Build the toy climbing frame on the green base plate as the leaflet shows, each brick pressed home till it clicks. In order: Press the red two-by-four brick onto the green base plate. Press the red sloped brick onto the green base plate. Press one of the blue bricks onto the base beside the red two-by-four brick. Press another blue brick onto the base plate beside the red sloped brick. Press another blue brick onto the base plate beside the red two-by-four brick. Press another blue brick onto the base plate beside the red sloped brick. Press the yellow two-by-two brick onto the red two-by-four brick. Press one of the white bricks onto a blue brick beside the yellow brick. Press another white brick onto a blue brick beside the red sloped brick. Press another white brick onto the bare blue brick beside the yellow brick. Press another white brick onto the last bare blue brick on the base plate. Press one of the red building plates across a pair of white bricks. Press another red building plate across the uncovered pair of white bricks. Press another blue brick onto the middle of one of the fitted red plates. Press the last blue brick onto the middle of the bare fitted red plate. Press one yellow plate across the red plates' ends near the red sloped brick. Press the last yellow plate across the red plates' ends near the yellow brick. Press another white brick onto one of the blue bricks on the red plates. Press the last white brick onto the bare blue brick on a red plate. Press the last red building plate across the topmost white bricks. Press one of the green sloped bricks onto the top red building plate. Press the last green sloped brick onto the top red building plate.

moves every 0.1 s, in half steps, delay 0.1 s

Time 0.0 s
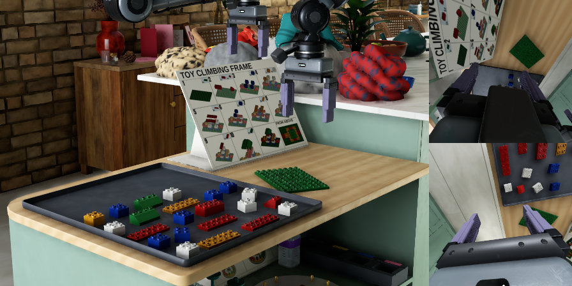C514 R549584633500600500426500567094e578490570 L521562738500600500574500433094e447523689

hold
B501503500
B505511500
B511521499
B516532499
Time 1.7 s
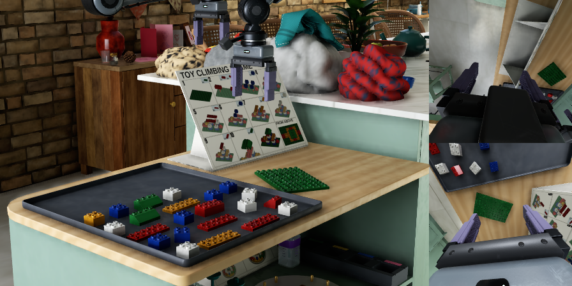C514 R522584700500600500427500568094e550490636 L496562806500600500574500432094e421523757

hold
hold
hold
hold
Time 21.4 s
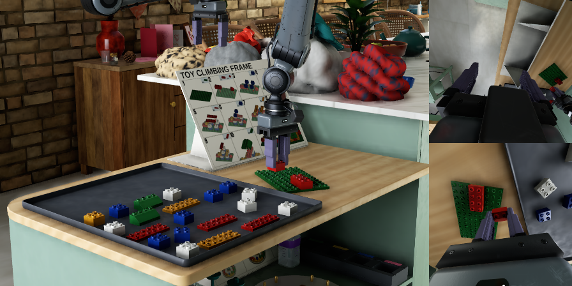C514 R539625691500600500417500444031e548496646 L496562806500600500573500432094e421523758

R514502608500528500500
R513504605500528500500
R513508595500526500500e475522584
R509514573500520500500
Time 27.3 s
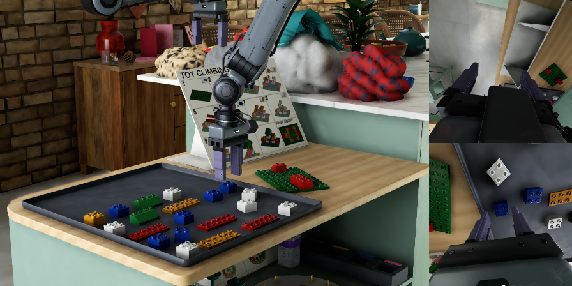C514 R507631678500600500432500426049e543502643 L496562806500600500573500432094e421523758

hold
hold
R500514500
R501526498500502500500
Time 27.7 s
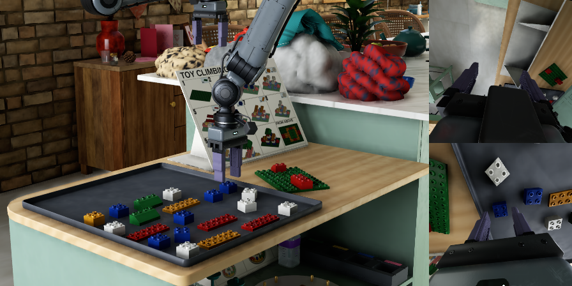C514 R507631678500600500432500426049e543502643 L496562806500600500573500432094e421523758

R498526499
R498520499500502500500
R500512500
hold
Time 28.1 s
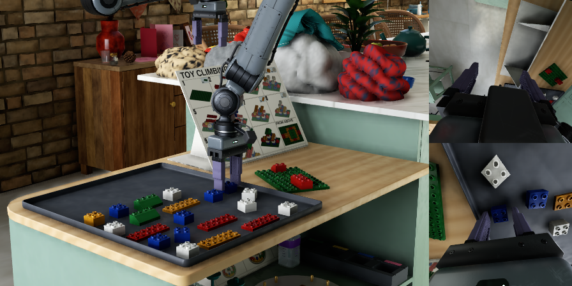C514 R507637678500600500431500427049e540505645 L496562806500600500573500432094e421523758

hold
hold
R500500500500500500472
hold
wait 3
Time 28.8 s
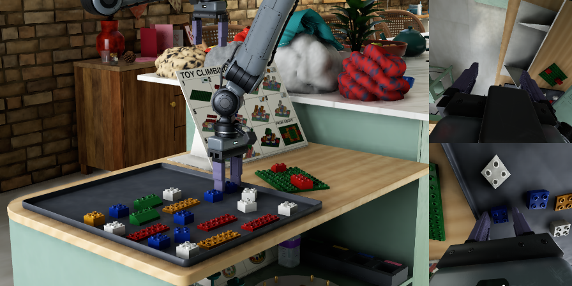C514 R507637678500600500431500427036e540506645 L496562806500600500573500432094e421523758

hold
hold
hold
R500492500
R500480500
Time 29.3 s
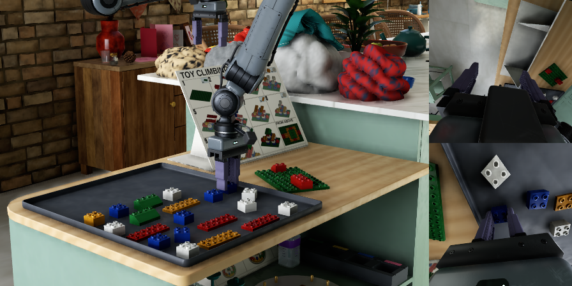C514 R507637678500600500431500427031e540506645 L496562806500600500573500432094e421523758

R511466505500504500500
R530452516500512500500
R553454529500522500500
R571470538500528500500e519476503
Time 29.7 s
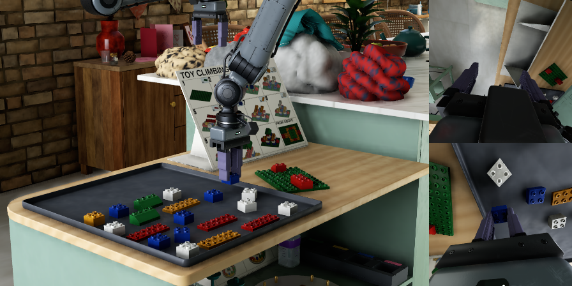C514 R509629680500600500428500430031e543501642 L496562806500600500573500432094e421523758

R579486544500532500500e514484514
R584492547500534500500
R582498546500532500500
R579504544500530500500
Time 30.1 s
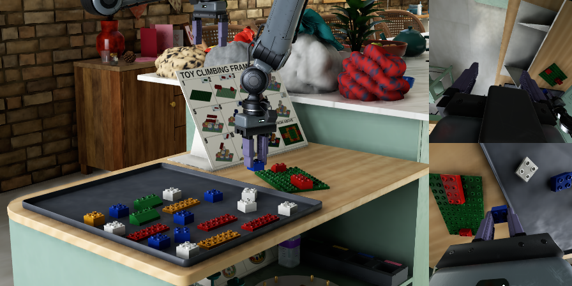C514 R527625689500600500414500450031e547497643 L496562806500600500574500432094e421524758

R565510536500526500500
R543518522500518500500
R521520512500510500500
R508514503
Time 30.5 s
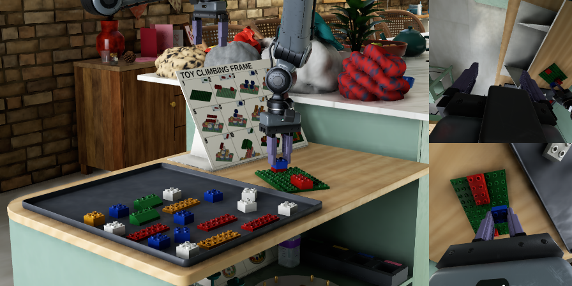C514 R541627697500600500406500467031e546499649 L496562806500600500573500432094e421524758

R502506501
hold
hold
hold
hold
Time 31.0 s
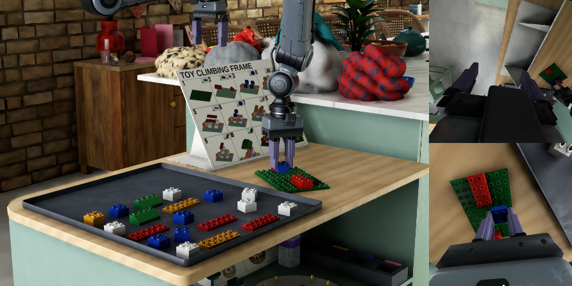C514 R542629697500600500405500469031e545500650 L496562806500600500573500432094e421524758

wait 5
R503508499
R503516499498498499500
R501522498
R498522499
